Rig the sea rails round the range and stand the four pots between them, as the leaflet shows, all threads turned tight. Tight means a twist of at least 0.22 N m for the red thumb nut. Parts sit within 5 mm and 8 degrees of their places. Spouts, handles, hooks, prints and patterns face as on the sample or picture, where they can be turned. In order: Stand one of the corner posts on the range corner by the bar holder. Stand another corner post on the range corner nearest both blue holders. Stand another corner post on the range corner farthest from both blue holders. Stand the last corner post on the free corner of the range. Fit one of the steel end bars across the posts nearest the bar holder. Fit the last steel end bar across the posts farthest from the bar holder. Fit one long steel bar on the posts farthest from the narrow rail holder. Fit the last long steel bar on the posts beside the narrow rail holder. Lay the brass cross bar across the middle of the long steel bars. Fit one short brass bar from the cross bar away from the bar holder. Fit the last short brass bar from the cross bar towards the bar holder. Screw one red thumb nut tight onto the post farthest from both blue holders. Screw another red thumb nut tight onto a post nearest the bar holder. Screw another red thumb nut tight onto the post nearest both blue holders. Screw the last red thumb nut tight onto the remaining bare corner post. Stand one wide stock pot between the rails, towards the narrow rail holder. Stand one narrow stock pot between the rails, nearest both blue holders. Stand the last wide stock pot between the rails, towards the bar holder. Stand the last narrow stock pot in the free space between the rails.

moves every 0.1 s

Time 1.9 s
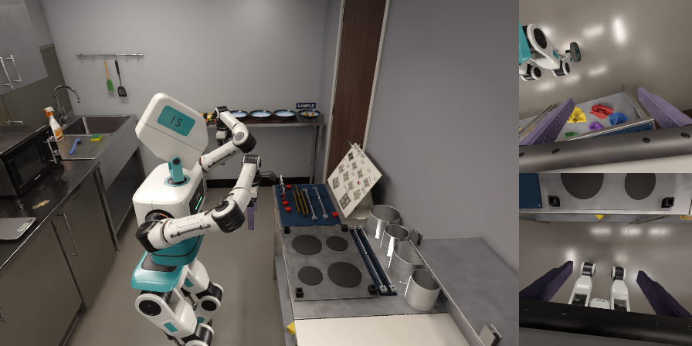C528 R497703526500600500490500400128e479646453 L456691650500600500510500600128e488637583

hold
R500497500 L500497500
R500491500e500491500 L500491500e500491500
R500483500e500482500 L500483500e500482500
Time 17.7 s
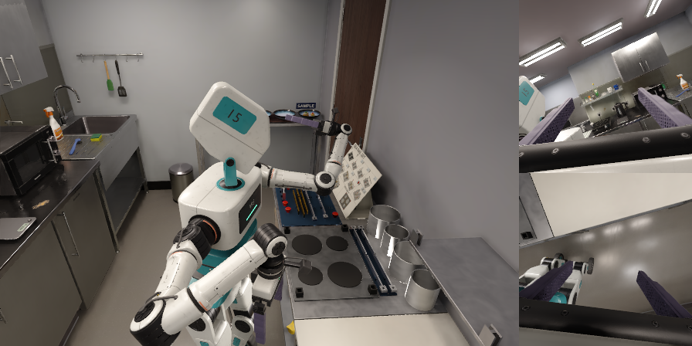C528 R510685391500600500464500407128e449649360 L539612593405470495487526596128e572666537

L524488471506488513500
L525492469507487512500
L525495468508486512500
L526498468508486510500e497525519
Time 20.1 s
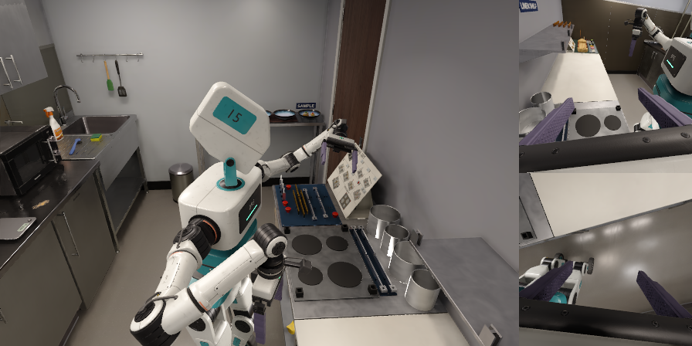C528 R510685391500600500464500407128e449649360 L590656554482535408404475510128e543677609

L507526528516494493500e475473524
L506524531516494493500e474470522
L505522533515494493500e467459522
L502519531514495494500e462443520
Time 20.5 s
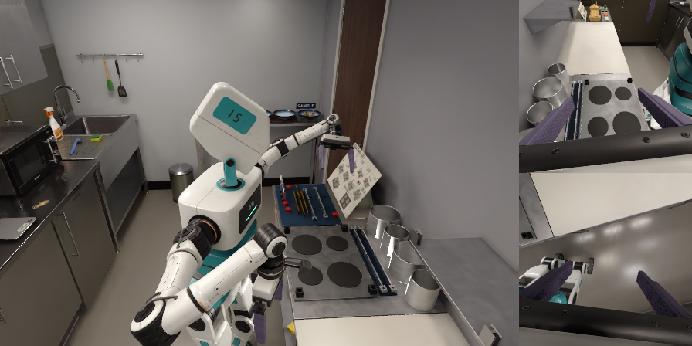C528 R510685391500600500464500407128e449649360 L593668569496560420401486495128e530662619

L501515529513496495500e469449511
L500513530512496496500e477468505
L499516537513496496500e479476503
L497519547516495495500
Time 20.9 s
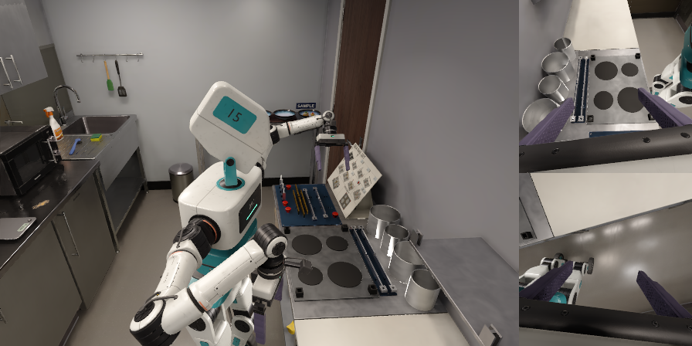C528 R510686391500600500464500407128e449649360 L593675585505575434401494486128e518645622

L493519553517495495500
L490518555517496495500
L488518554516496496500
L487518553516497497500
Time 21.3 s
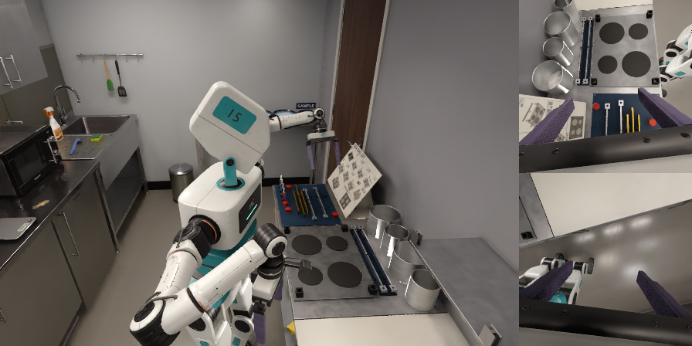C528 R510685391500600500464500407128e449649360 L588682606513587452402504480128e507637623

L484517553515497498500
L482516553515497499500
L480516552514498500500
L478517550514499500500
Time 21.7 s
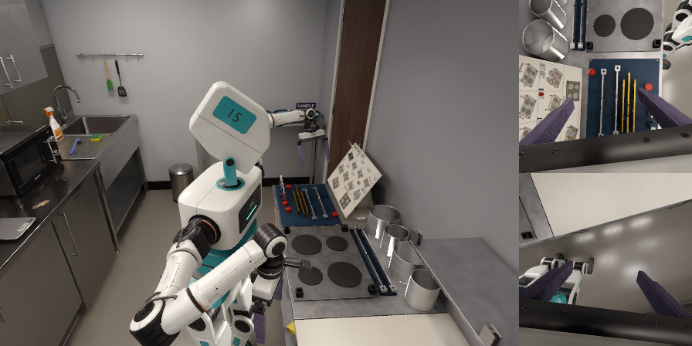C528 R510685391500600500464500407128e449649360 L579691632517595475403511478128e499633622

L477517549514499501500
L475517548513500502500
L474517547512500502500
L475517543512501502500
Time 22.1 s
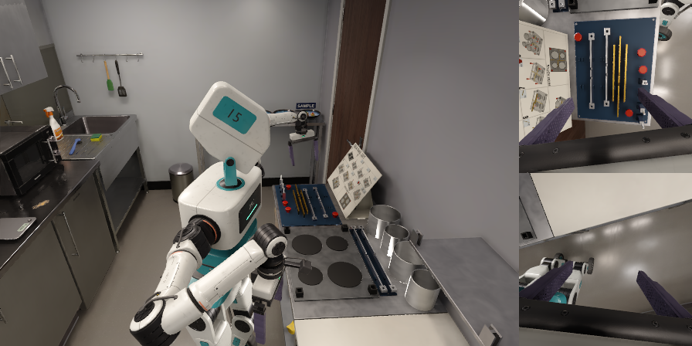C528 R510685391500600500464500407128e449649360 L568699653515599493403513481128e492632622

L482511529509501502500
L493504511
hold
hold
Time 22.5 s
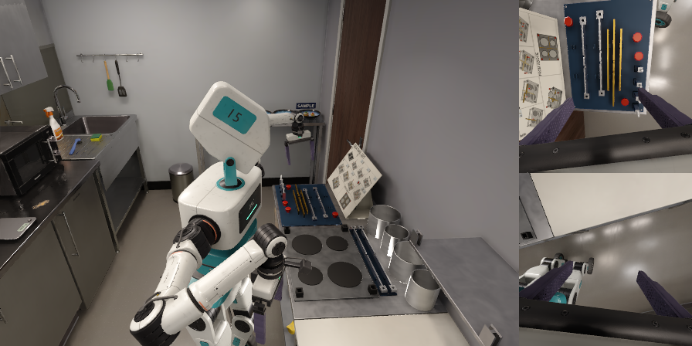C528 R510685391500600500464500407128e449649360 L564701658513599499402513482128e490631621

L493505510503500501500
L487509519505501502500
L490506514504501501500
hold
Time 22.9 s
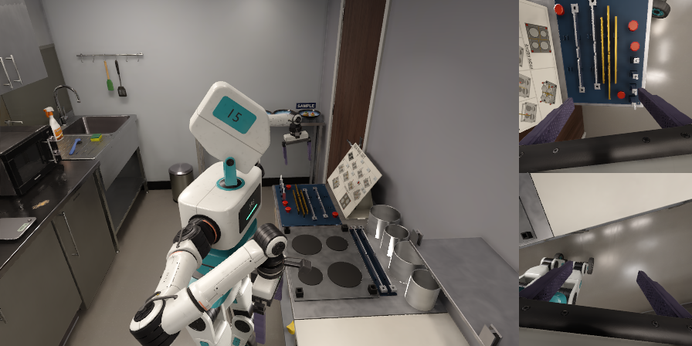C528 R510685391500600500464500407128e449649360 L560703664512599504402512484128e489631621

hold
hold
hold
L498500502
L494502507501501501500e497505501
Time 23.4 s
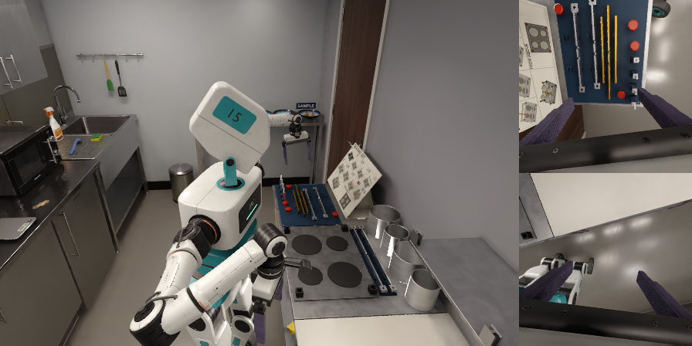C528 R510685391500600500464500407128e449649360 L560703664512599504402512484128e489631621

L490504512503502501500e494511503
L486506517505502502500e491514504
L481508522506502503500e489518505
L479510525506503503500e488520504
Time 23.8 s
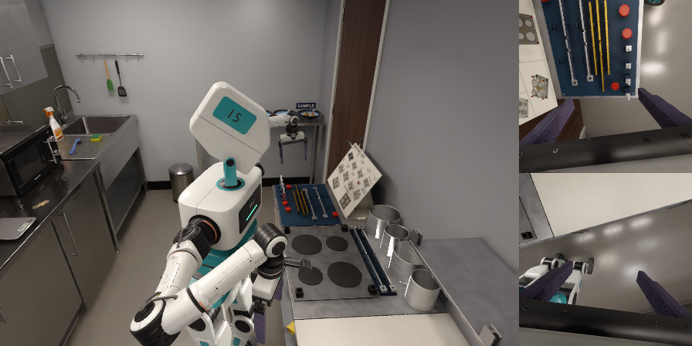C528 R510685391500600500464500407128e449649360 L554706671509599510401510488128e485637623

L478512526507503504500e490525505
L478514524507503505500e490527504
L480515522507503504500e492526504
L482514520506502504500e493523502
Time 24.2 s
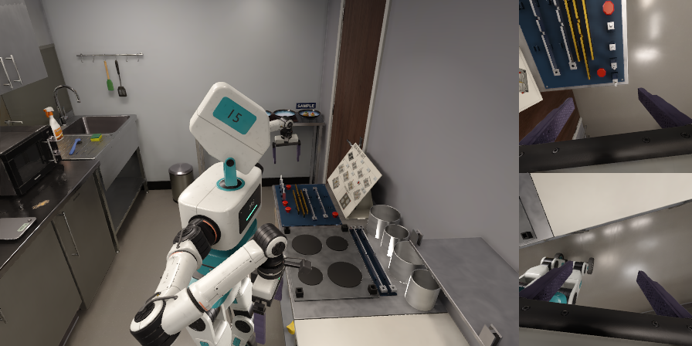C528 R510685391500600500464500407128e449649360 L544712682504598520400505494128e481649625

L486512516505501504500e497522502
L489510511504501504500e498517501
L493507507503501503500e498512500
L496503504e501507501
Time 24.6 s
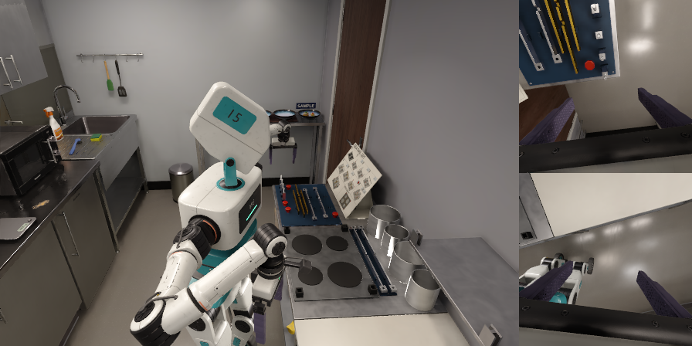C528 R510685391500600500464500407128e449649360 L539716687499597525400501496128e479657625

hold
L500501500
hold
hold
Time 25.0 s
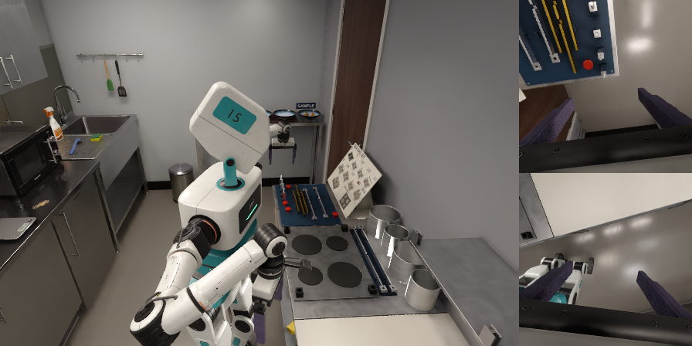C528 R510685391500600500464500407128e449649360 L539717688499597526400500496128e480657625

L500507500500500500460
L500517500500500500460
L500527500500500500460
L500532500
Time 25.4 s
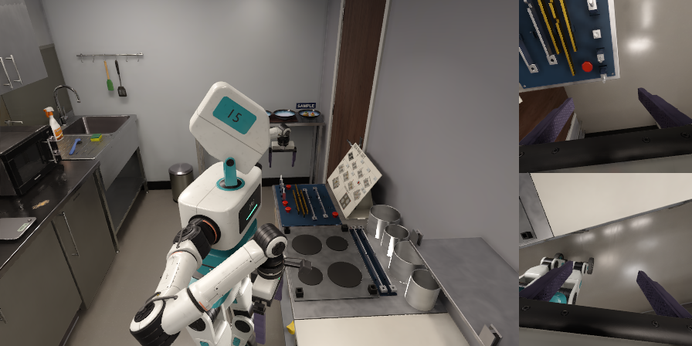C528 R510685391500600500464500407128e449649360 L539724688499597526400500495120e479659625

L500527500500501500460e499511499
L500518500500500500460
L500509500500500500460
hold
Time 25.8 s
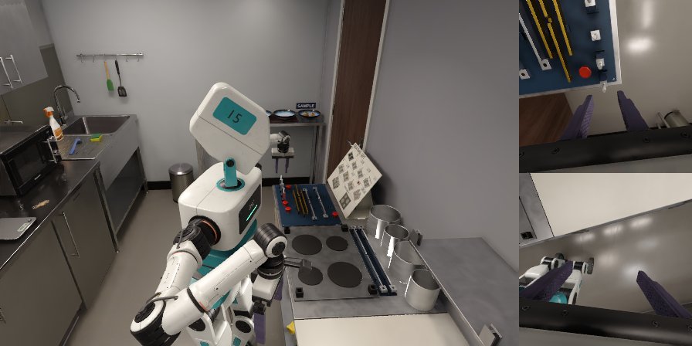C528 R510685391500600500464500407128e449649360 L539732688499597526400500496048e479662625

hold
hold
L501506500
L501512499
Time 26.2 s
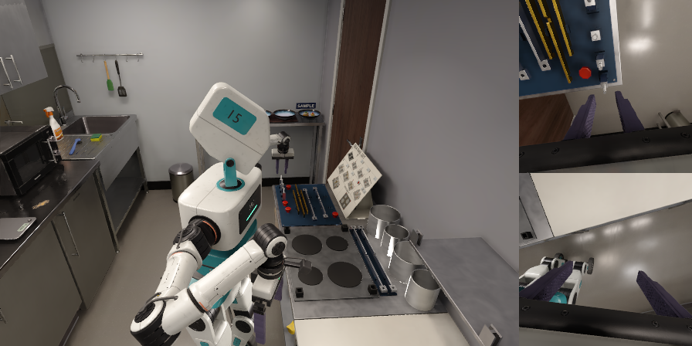C528 R510685391500600500464500407128e449649360 L539734688499597526400500496039e480662625

L501515499
L500517500501500500500
L500518500
L500518500
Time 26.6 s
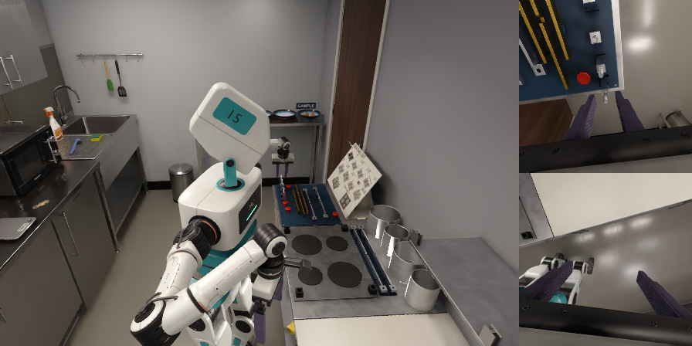C528 R510685391500600500464500407128e449649360 L539742688499596527400500496039e480664625

L500518500
L500518500e501509499
L500515500
L499512500
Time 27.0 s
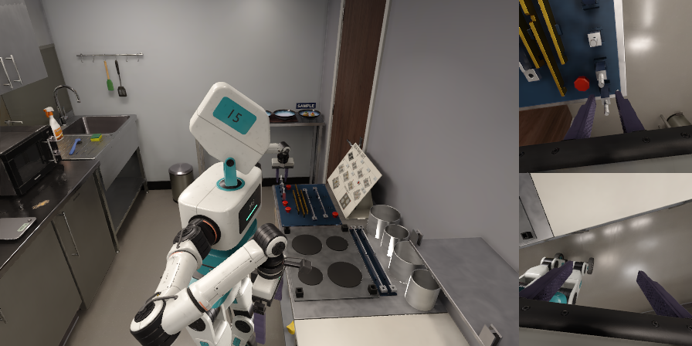C528 R510685391500600500464500407128e449649360 L539749688499596527400500496039e481667625

L500507500
hold
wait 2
L499500500500500500461
hold
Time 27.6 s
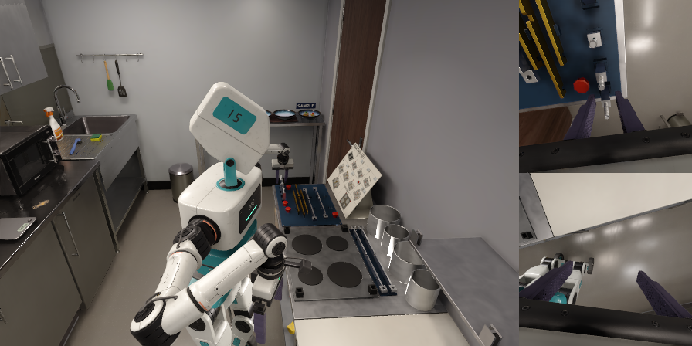C528 R510685391500600500464500407128e449649360 L539751688499596527400500496039e482667625

hold
hold
hold
hold
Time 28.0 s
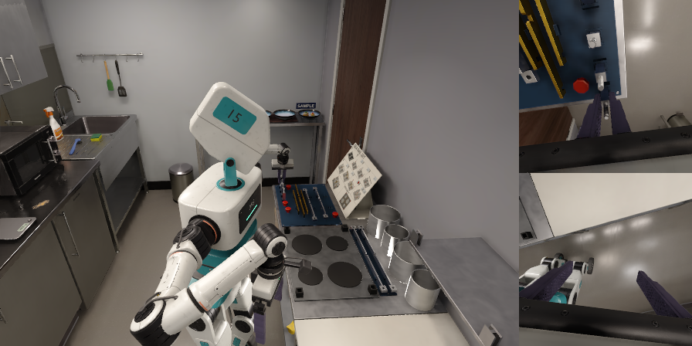C528 R510685391500600500464500407128e449649360 L539751688499596527400500496015e482667625

hold
hold
L500496500
L500489500
L500479500500497500500
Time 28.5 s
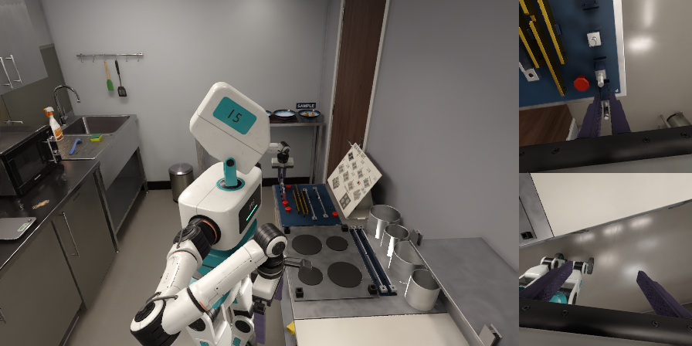C528 R510685391500600500464500407128e449649360 L539747688499596527400500495015e481666625

L500470499500494500500
L499464499500490500500e499491500
L499460500500488500500e502491501
L499460498500486500500e503489501
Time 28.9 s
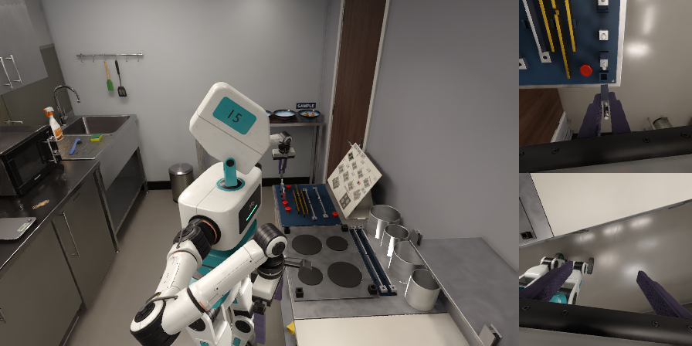C528 R510685391500600500464500407128e449649360 L539733688496596526402500482015e481662626

L499460493500485500500e505488500
L499468482500484500500e499491500
L499482466500483500500
L499493455500483500500
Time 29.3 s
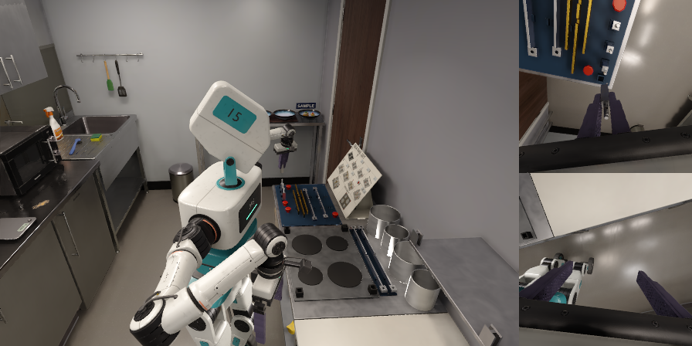C528 R510685391500600500464500407128e449648360 L538719676489596524410501455015e480658625

L498499450500483500500e490501498
L499500447499483500500
L499500446499483500500e497493499
L499500447499483500500e497482498
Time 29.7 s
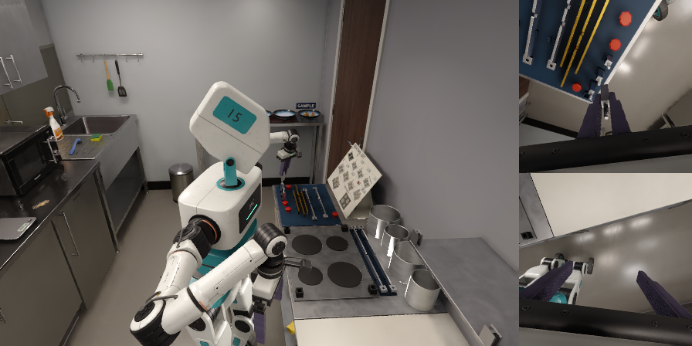C528 R510685391500600500464500407128e449649360 L538719653483596521425501434015e476657624

L499501446498483500500e502481499
L499501446498483500500e504482499
L499501446499483500500e507486500
L499501446499483500500e509488500
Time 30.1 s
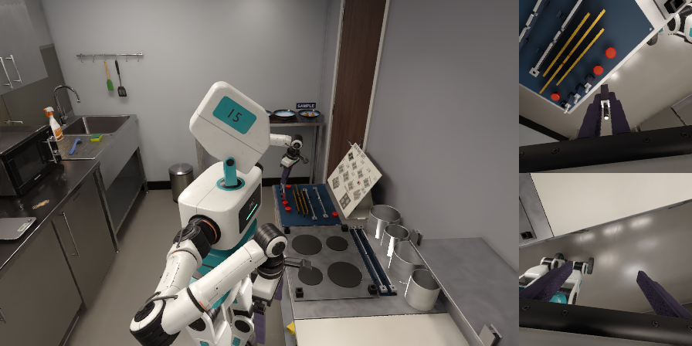C528 R510685391500600500464500407128e449649360 L538719630478596516444501417015e477649624

L500501445499483500500e513486500
L500501445499482500500e513495502
L500500445499482500500
L500500446498483500500
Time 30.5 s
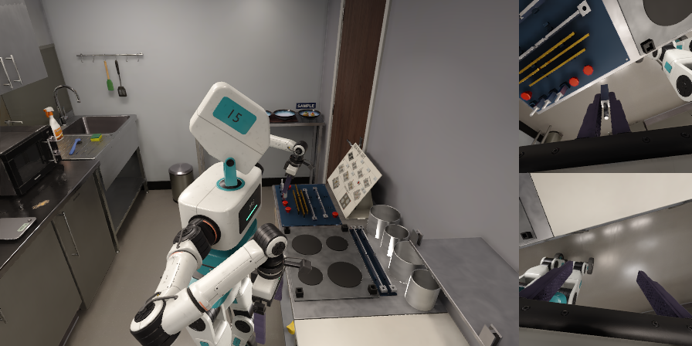C528 R510685391500600500464500407128e449649360 L538719606475596510468501405015e483646625

L499501446499483500500
L500500445499483500500
L500500446499483500500e528510503
L500504452499484500500
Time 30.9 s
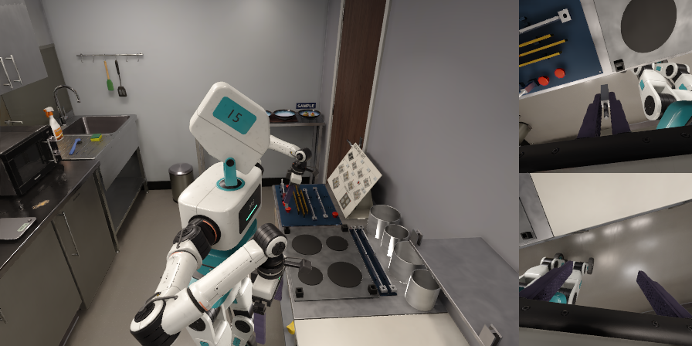C528 R510685391500600500464500407128e449649360 L538720582474596503493501400015e494649626

L501510461499487500500
L501518474499491500500
L500526487
L500530496
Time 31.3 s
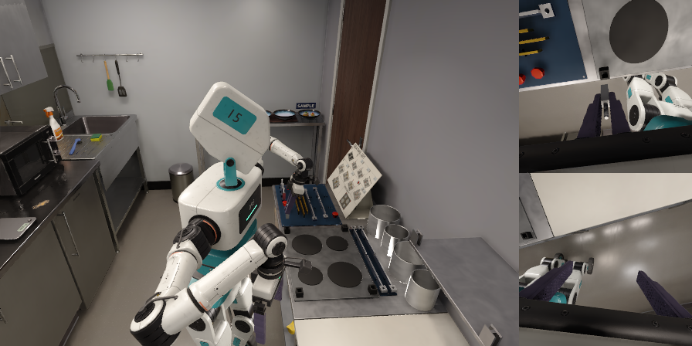C528 R510685391500600500464500407128e449649360 L538729573473596500504501400015e504651626

L500531499
L501527500
L501521500
L500513500
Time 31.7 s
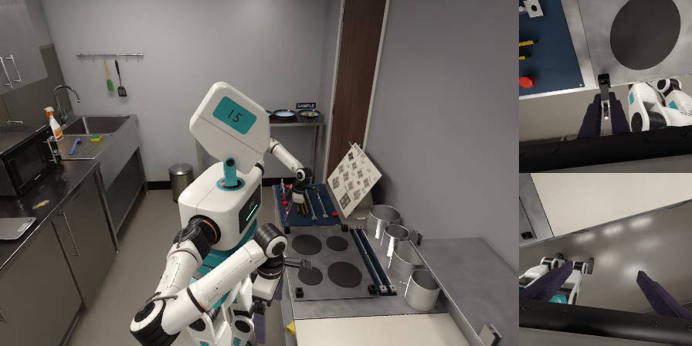C528 R510685391500600500464500407128e449649360 L538740573473596500504501400015e507651625

hold
hold
hold
hold
L501502500
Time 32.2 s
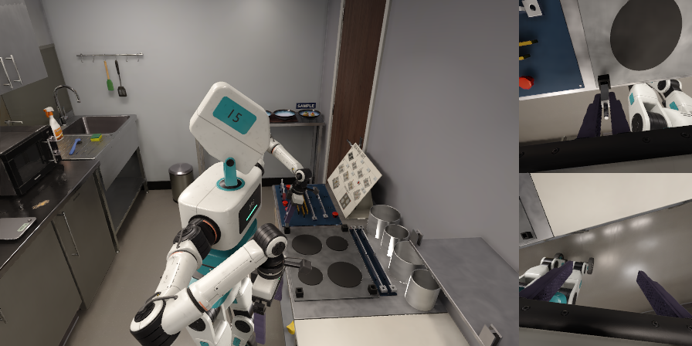C528 R510685391500600500464500407128e449649360 L538741573474596500504501400015e508651625

L501505500499499500500
L500506500
L500505500
L500505500
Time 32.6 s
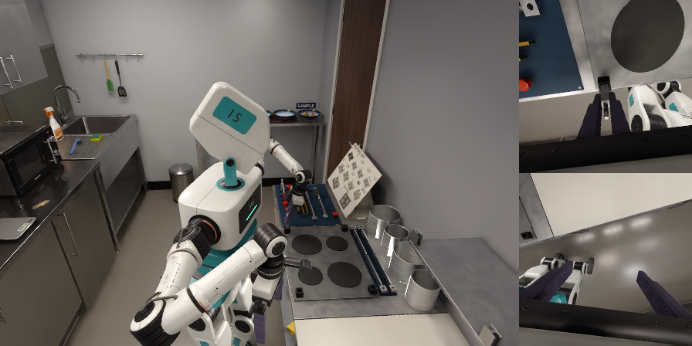C528 R510685391500600500464500407128e449649360 L538743573474596498505500400015e508651625

L500505500
hold
hold
hold
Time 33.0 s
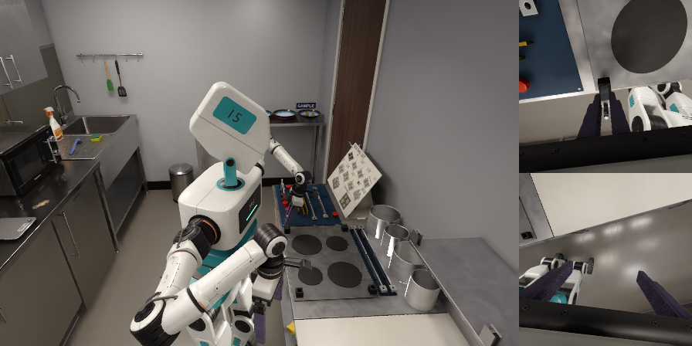C528 R510685391500600500464500407128e449649360 L538745573474596498505500400015e509651625

L500505500
L500510500
L500511500
L500510500500500500525
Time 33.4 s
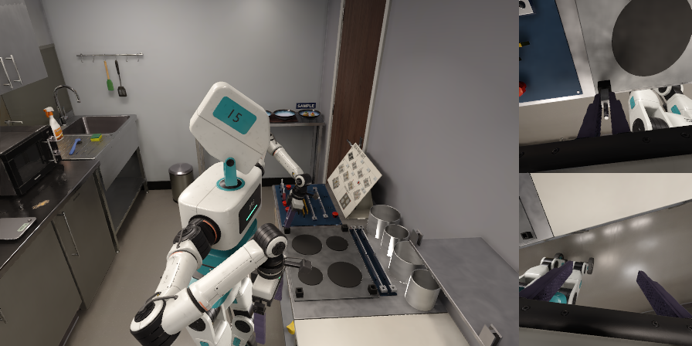C528 R510685391500600500464500407128e449649360 L538749573473596498505500400015e510652625

L500506500
hold
hold
hold
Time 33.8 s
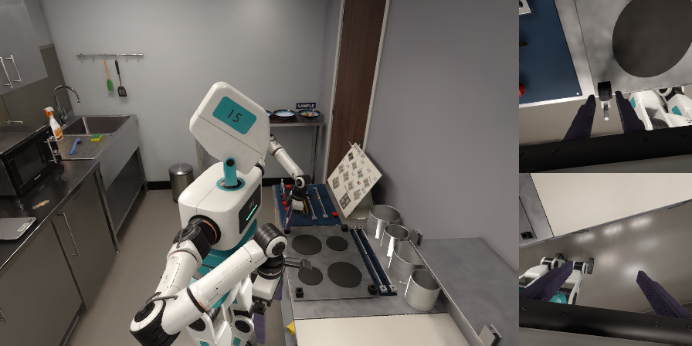C528 R510685391500600500464500407128e449649360 L538750573473596499505500400040e511652625

hold
L500498500
L500492500
L500485500500501500500
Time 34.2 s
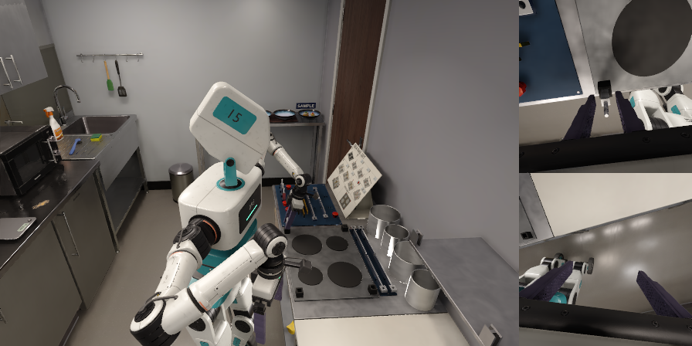C528 R510685391500600500464500407128e449649360 L538747573473596498505500400040e511652625

L500477500500504500500e489500503
L501470501500508499500
L501466503500512498500
L500465507500515498500
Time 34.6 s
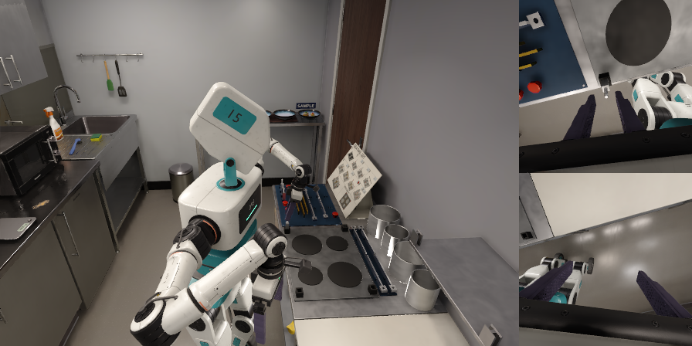C528 R510685391500600500464500407128e449649360 L538734574476597502490500400040e505651626

L500472519500517498500
L501483532499517498500
L501493541499517497500
L501498547499518497500e461492497
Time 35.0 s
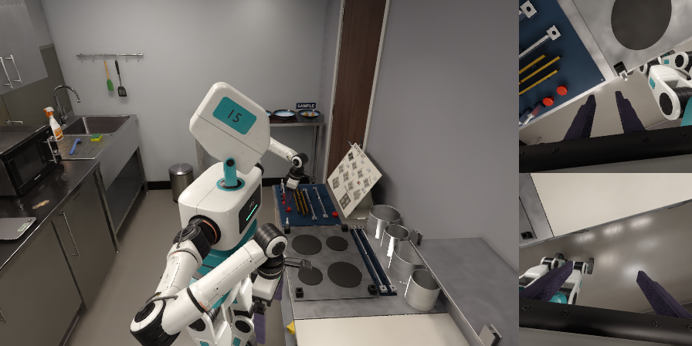C528 R510685391500600500464500407128e449649360 L539727589482598506464500407040e492646626

L501500549499518498500e465495496
L502500549499518497500e469495494
L501500548499518497500e471497494
L501500548499518497500
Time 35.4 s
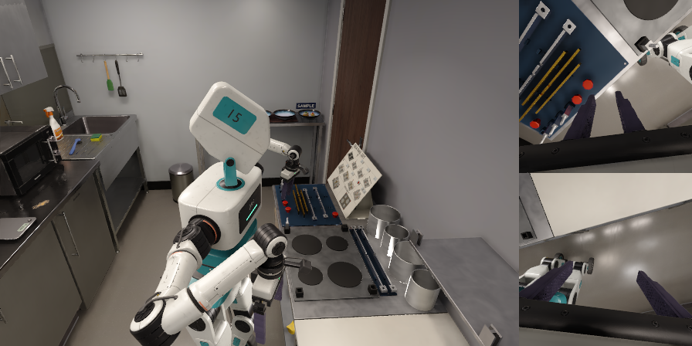C528 R510685391500600500464500407128e449649360 L539727610488599508440499420040e477645623

L501500548499518498500
L502500548499518498500
L502500548499518498500e490505498
L501500548498518498500
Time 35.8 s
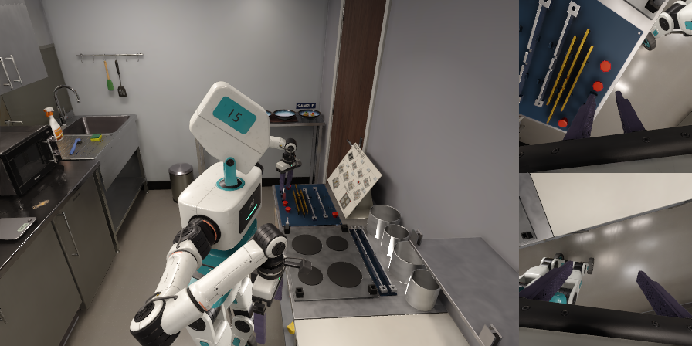C528 R510685391500600500464500407128e449649360 L539727632493599508421499439040e471645622

L500500548498517498500
L500500547499517498500
L502500547498518499500e506508503
L502500547498518499500e511511505
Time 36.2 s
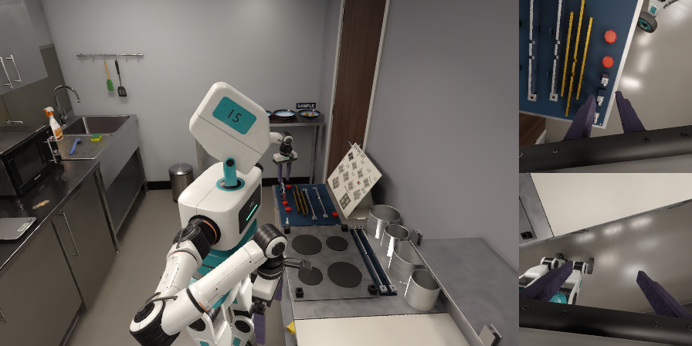C528 R510686391500600500464500407128e449649360 L539727653497600505408499461040e472648622

L501500547498518499500e513510505
L500501545498518499500e518509506
L501507537498517499500
L501513526499515500500
